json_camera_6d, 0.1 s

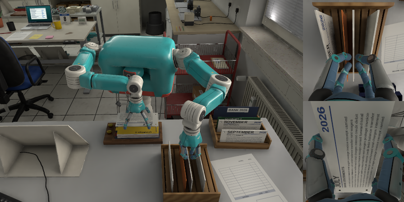R -70 99 1154, 2 82 58, 71 -42 57, 126, tips 0 -82 117, 82 0 118, 0 81 118, -82 0 117. L 151 214 909, 3 82 57, 71 -42 57, 17, tips 0 15 124, 16 0 123, 0 -16 123, -15 0 123. Base. Camera 1583, -2 -82 -57
{"right": {"position": [-0.070, 0.099, 1.154], "rotation": [-0.708, -0.396, 0.584, 0.706, -0.422, 0.569], "gripper": 0.126, "thumb": [0.000, -0.082, 0.117], "index": [0.082, 0.000, 0.118], "middle": [0.000, 0.081, 0.118], "ring": [-0.082, 0.000, 0.117]}, "left": {"position": [0.151, 0.214, 0.909], "rotation": [-0.706, -0.389, 0.592, 0.708, -0.418, 0.570], "gripper": 0.017, "thumb": [0.000, 0.015, 0.124], "index": [0.016, 0.000, 0.123], "middle": [0.000, -0.016, 0.123], "ring": [-0.015, 0.000, 0.123]}, "base": [0.000, 0.000, 0.000]}

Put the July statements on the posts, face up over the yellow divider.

{"right": {"position": [-0.069, 0.102, 1.154], "rotation": [-0.702, -0.387, 0.598, 0.711, -0.431, 0.555], "gripper": 0.126, "thumb": [-0.001, -0.074, 0.121], "index": [0.071, -0.001, 0.122], "middle": [-0.002, 0.064, 0.125], "ring": [-0.065, -0.001, 0.124]}, "left": {"position": [0.151, 0.214, 0.909], "rotation": [-0.706, -0.389, 0.592, 0.708, -0.417, 0.570], "gripper": 0.018, "thumb": [0.000, 0.016, 0.124], "index": [0.017, 0.000, 0.123], "middle": [0.000, -0.016, 0.123], "ring": [-0.016, 0.000, 0.123]}, "base": [0.000, 0.000, 0.000]}
